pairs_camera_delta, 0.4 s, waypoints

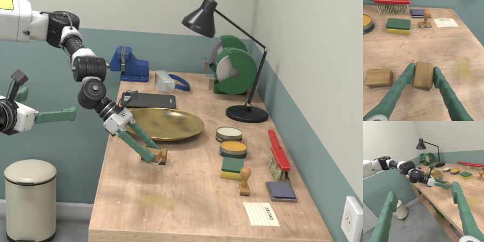R -318 -40 1412, 36 -17 92, 89 35 -29, 124. L -87 95 1761, 71 70 2, -28 31 -91, 39. Camera 771, 8 -94 -34

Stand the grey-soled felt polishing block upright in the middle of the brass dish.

R: position x=+0 y=+0 z=+0 rotation rx=-0.1 ry=+0.0 rz=+0.0 | L: position x=+14 y=-86 z=+126 rotation rx=+0.8 ry=-7.2 rz=-2.4 grip=-9
